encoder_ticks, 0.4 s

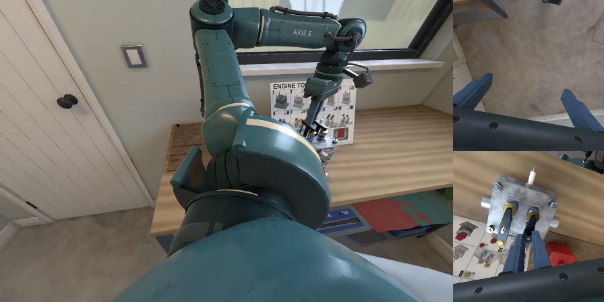R joints 139 49 45 105 -119 -86 -127, -120 -567 226, 0 0 -100, 62 79 0, 13. L joints 114 18 -99 80 -67 93 -119, 488 53 224, 0 0 -100, 0 100 0, 110. Torso joints 366. Base. Head -77 40. Camera 48 -83 454, 17 -75 -64, -98 -22 0
3625,2610,2564,3240,690,1070,600,13,3344,2251,922,2959,1281,3103,694,110,366,0,0,2048,1167,2502

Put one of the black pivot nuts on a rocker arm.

3570,2645,2569,3240,729,1026,905,0,3344,2251,922,2959,1281,3102,694,110,367,0,0,2048,1169,2502
